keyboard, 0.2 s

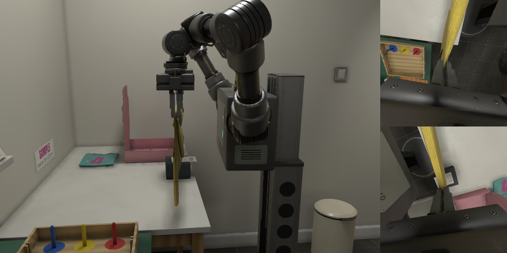R -45 164 1338, 0 100 0, -100 0 0, 4. L -44 164 957, 0 100 0, 100 0 0, 6. Base. Camera 534, 0 21 98, 100 0 0

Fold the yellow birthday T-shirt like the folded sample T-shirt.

R> a12 f16 x4 L> a13 f16
